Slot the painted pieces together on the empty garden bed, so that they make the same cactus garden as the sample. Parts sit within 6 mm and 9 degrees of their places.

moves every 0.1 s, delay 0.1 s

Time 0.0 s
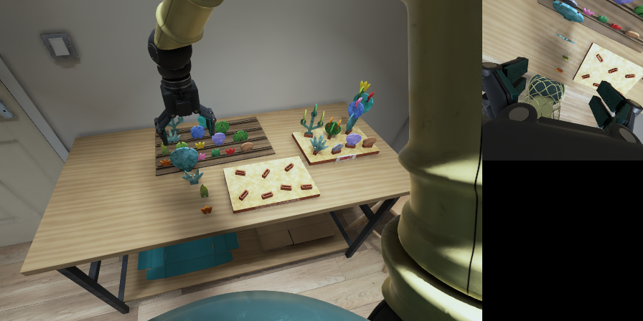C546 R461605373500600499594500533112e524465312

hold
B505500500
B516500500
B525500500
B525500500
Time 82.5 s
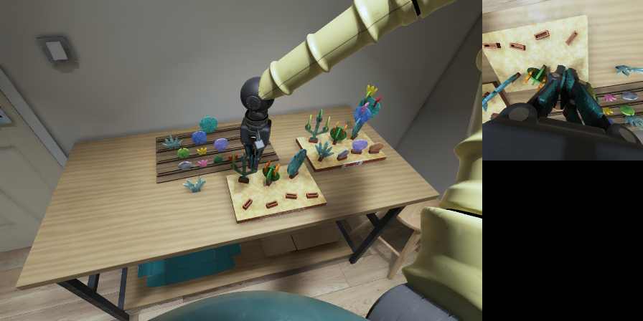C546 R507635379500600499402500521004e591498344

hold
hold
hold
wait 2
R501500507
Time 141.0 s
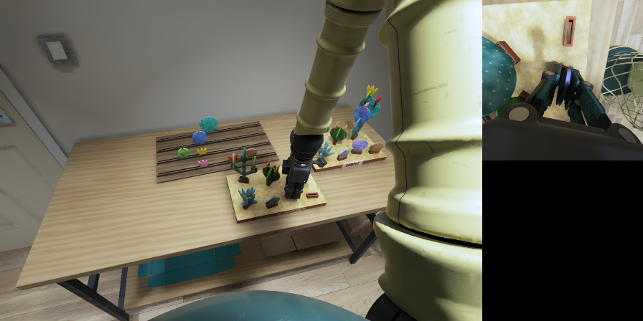C546 R541662369499600500488499401018e543486343

R500480500
R499471500e505478477
R498461501500499500500e506472468
R497455505500498500500
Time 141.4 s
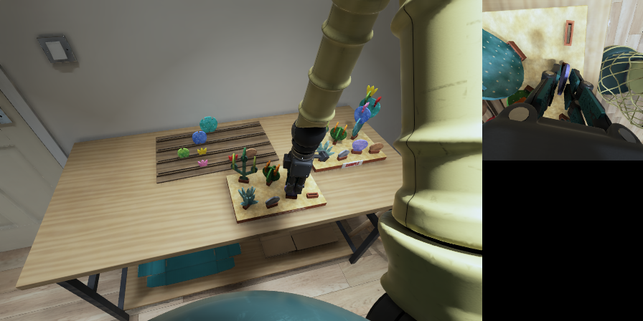C546 R541649369499600500489500401018e545477333

R491459515500496500500
R484468526499494500504
R477483537499493500500
R474495544500492500500
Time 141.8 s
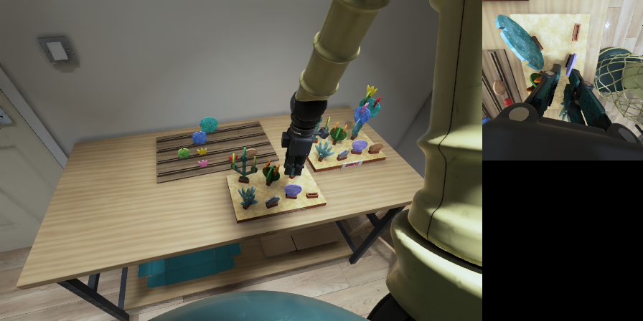C545 R534635380499600499497499400022e542471325

R473504545500492500500e488517522
R473509543500491500500e490521526
R473514544501491500500e489525529
R472517546501491500500e488528531
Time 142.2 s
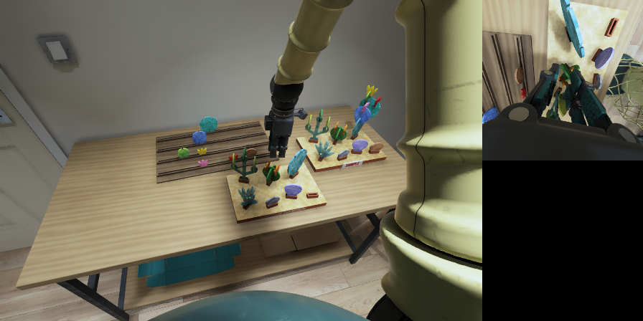C546 R523639400500600499510499401022e537480336

R473519545501491500500e489530530
R476520540501492500500e489530528
R480520533501493500500e490528525
R483520527501495500500
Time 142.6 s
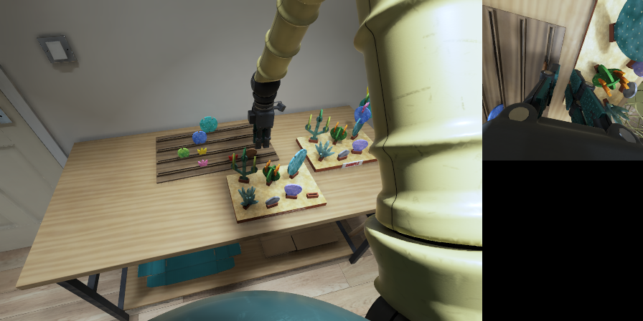C546 R512647417500600499522499402022e532493348

R488518518501497501500
R493515510501498501500
R498510504
R500506501
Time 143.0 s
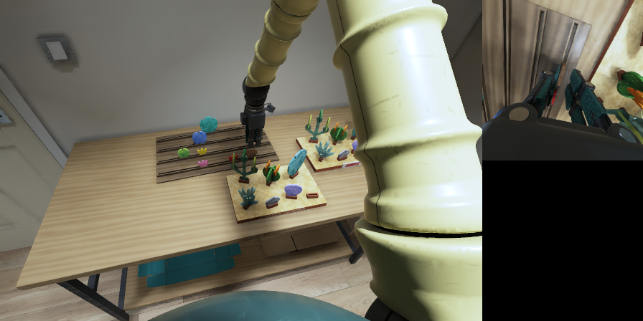C546 R509654423500600499525499403022e530500353

hold
hold
hold
hold
hold
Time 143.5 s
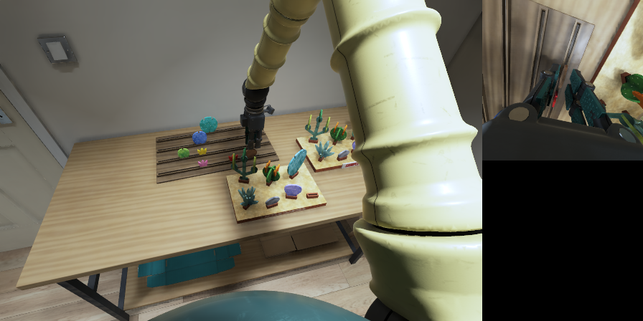C546 R509655423500600500525500403022e530501354

R496507497
R492515495
R494522496
R498524499
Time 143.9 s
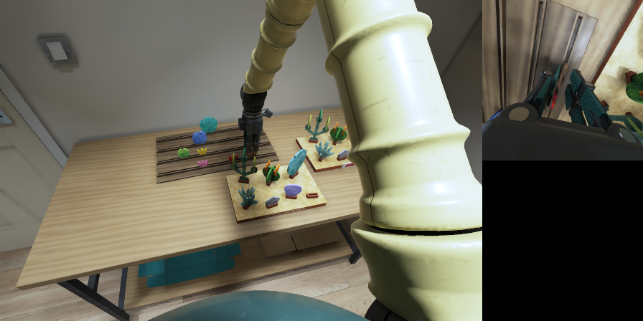C546 R507660422500600500525500403022e527504356

R500520500
R500513499
R499505499
hold
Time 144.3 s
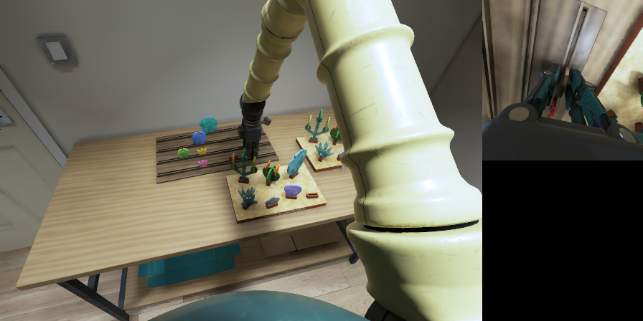C546 R507667422500600500525500403022e526508358

hold
R501500500500500500478
hold
hold
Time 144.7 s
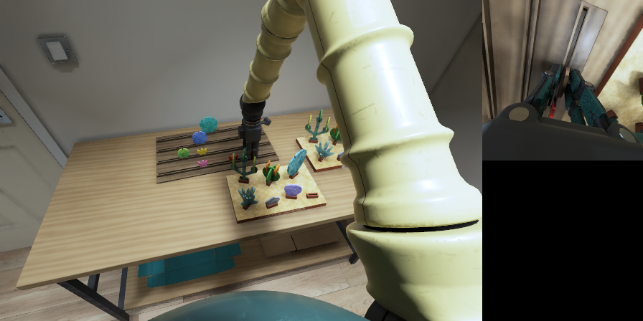C546 R507667422500600500525500403004e526508358

hold
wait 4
R499496499
R499492499
R501486499
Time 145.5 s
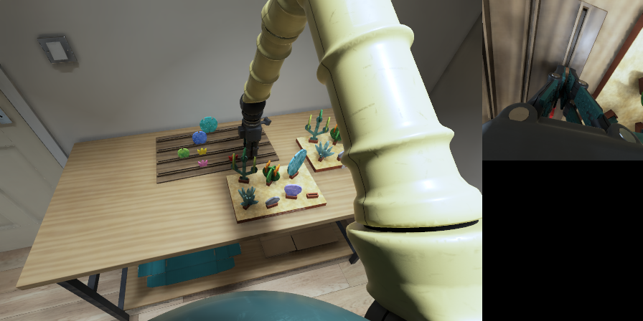C546 R507666421500600500525500403004e526507357

R504480497
R510474491e512478486
R517469485500501500500e517472482
R524467479e519468477
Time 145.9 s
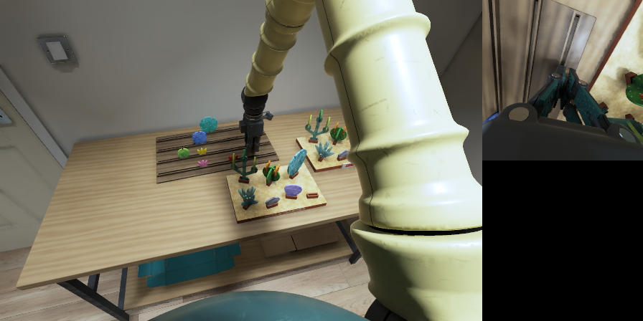C546 R511654418499600500525500403004e531498351

R528466475500502500500e521467474
R531467472499502499500e523467472
R533467471499502499500
R532469471499502500500
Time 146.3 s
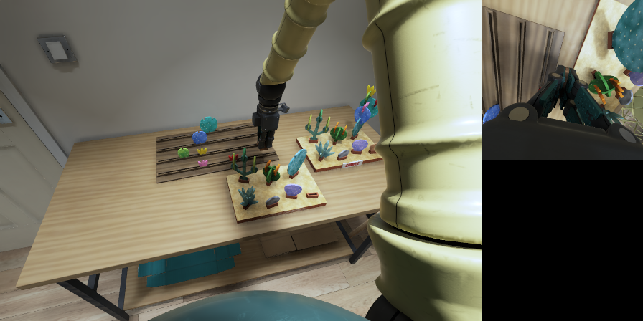C546 R523641408500600501523501403004e541483339

R531471472499503500500
R531472472
R531472472499502499500
R533471471499503499500e522476464
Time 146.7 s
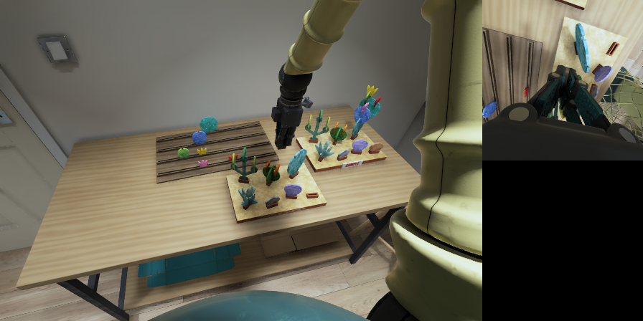C546 R536629395499600501519501402004e551471325

R534470470499503499500
R535476470499502500500
R534485470499502500500
R532501472499502499500
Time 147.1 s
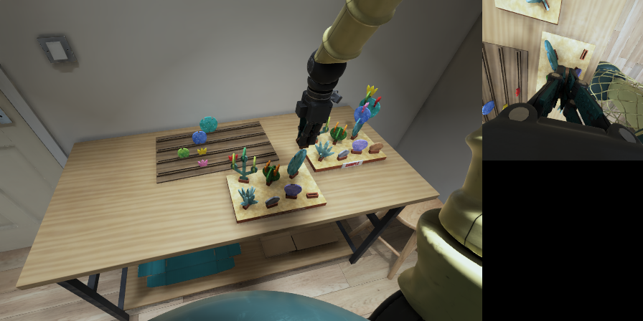C545 R553617381499600500515501401004e561463309

R529518475500503499500
R522534481e510510517
R516544486500502499500e507518531
R510549491500502499500
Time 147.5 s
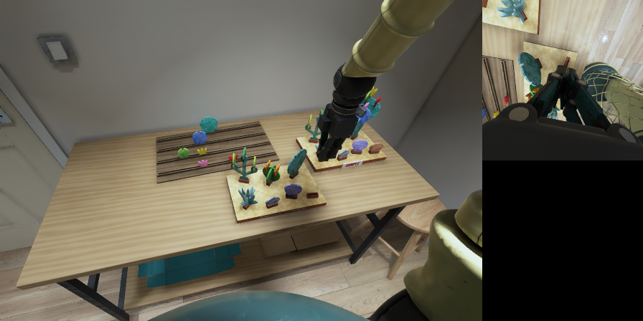C545 R563630372499600500512500401004e566466315

R506548494500502500500
R503542497
R502536498500501500500
R501527499
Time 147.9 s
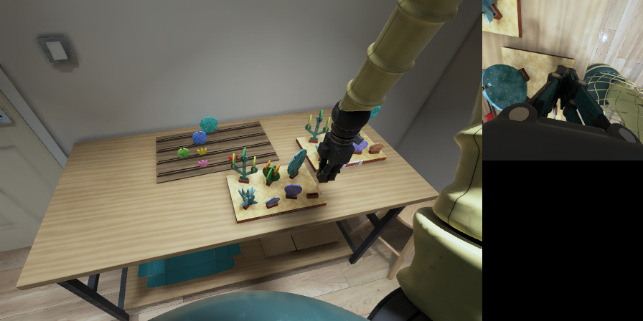C546 R565647370499600500510500400004e566478331

R500519499
R499511499
R499506499501501500500
hold
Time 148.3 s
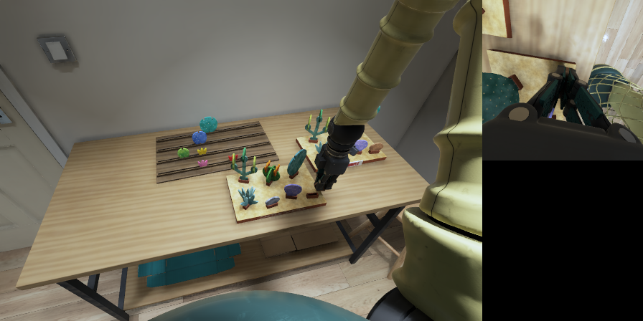C546 R565655370500600500509500400004e565482336

R500500499500500500500
hold
R500500500
hold
hold
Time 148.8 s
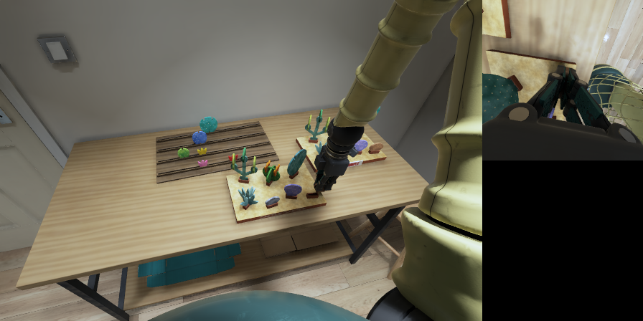C546 R565656370500600500509500400004e566482337

hold
R492500499
R485501499
R486505499
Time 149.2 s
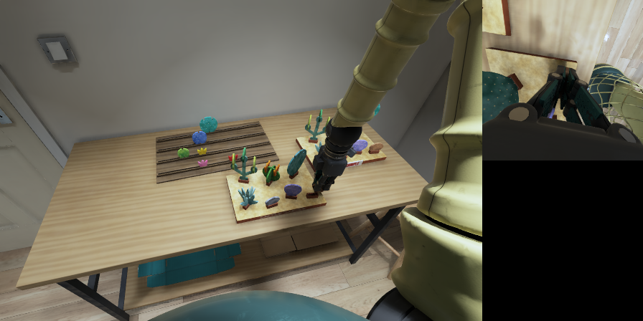C546 R562656370500600500509500400004e562482337

R490509499
R495510500
R499508500
R500504500
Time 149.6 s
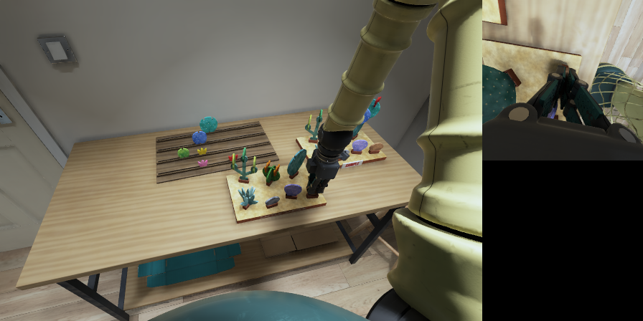C546 R560660370500600500509500400004e560485341

hold
hold
R499505499
R500510499
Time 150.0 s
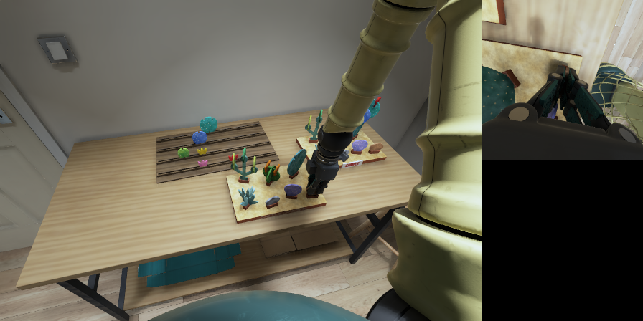C545 R560661370500600500509500400004e560486342

R500508500
hold
hold
hold
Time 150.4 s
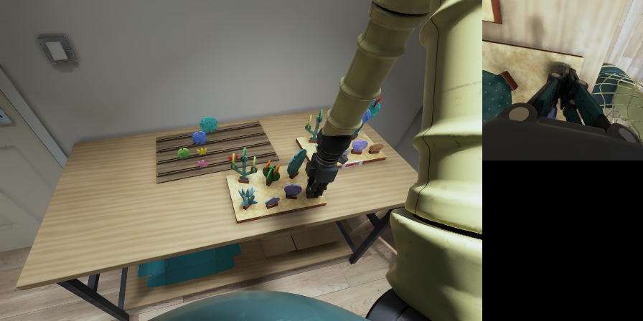C546 R560663370499600500509500400004e560488343

R499500500500500500512
hold
hold
hold
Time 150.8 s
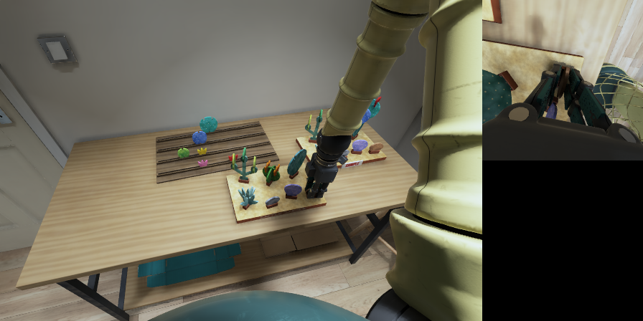C546 R560663370499600500509500400018e560488343

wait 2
R500495500
R500489500
R500479499
R499469499
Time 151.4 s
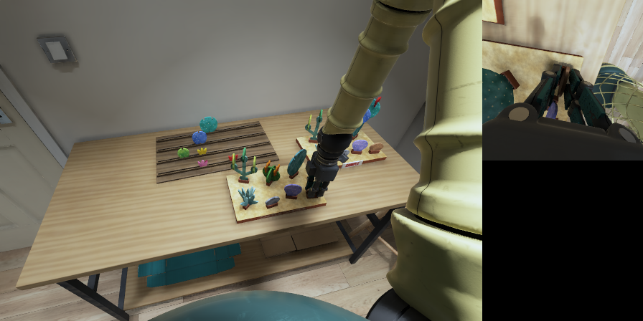C546 R560658370499600500509500400018e561484339

R496460502e501471466
R491455506500499500503e499471463
R482457512e492475468
R473464519500498499504e485483479
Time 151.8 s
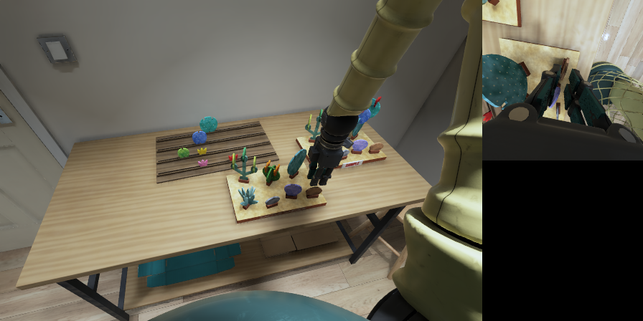C545 R557642372499600501510501400021e559471325

R464476525e479493492
R459486529499498500503e476501503
R456496531
R454502532500498501500
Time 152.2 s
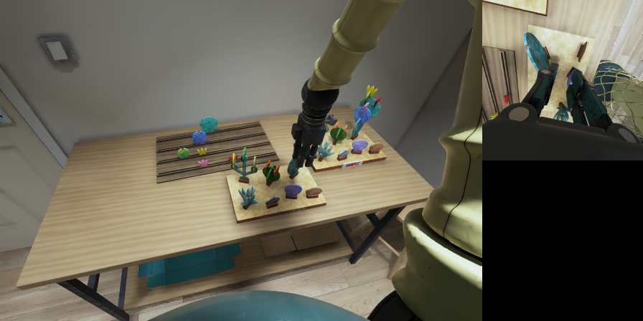C546 R539632385500600500512500401028e548471324

R454506532
R456507531500498501500
R456507531500497500500
R456508531501498500503e476518519
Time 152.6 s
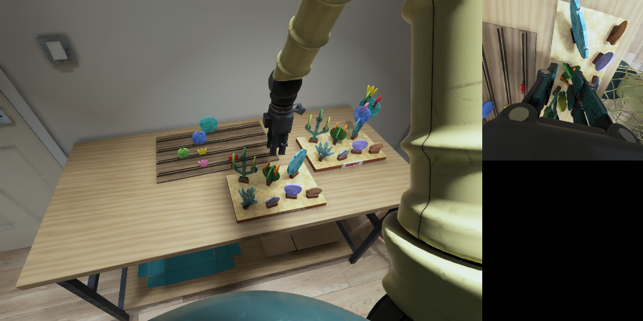C546 R522635397500600499515499401028e535478333

R455508531501498501500e478519519
R456508531501498501500e477521518
R457508530500498501500e475522517
R457508530500498501500e475523517
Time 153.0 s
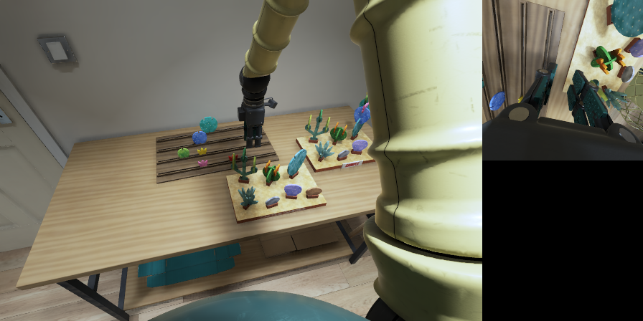C546 R500639412500600499519499402031e524487341

R456507530501498500500e476524516
R457508531501498500500e477526515
R456508531501498501500
R455508532501498501500
